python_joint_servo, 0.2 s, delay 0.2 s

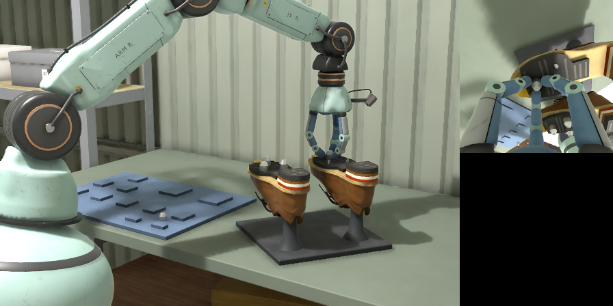R joints 27 38 67 5 67 143, 535 -270 952, 0 0 -100, -99 -15 0, 20, tips 0 -18 146, 16 9 147, -15 9 147. Torso joints 232. Base. Camera -780 -982 1295, 78 59 -23, 60 -80 -1
arm.servo_j([0.463, 0.662, 1.164, 0.080, 1.167, 2.497])
arm.gripper.move(0.020)
arm.move_thumb(0.000, -0.018, 0.146)
arm.move_index(0.016, 0.009, 0.147)
arm.move_middle(-0.015, 0.009, 0.147)
torso.move(0.232)
base.move(0.000, 0.000, 0.000)

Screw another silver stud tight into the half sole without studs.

arm.servo_j([0.464, 0.659, 1.166, 0.079, 1.167, 1.649])
arm.gripper.move(0.023)
arm.move_thumb(0.000, -0.019, 0.146)
arm.move_index(0.017, 0.009, 0.147)
arm.move_middle(-0.017, 0.009, 0.147)
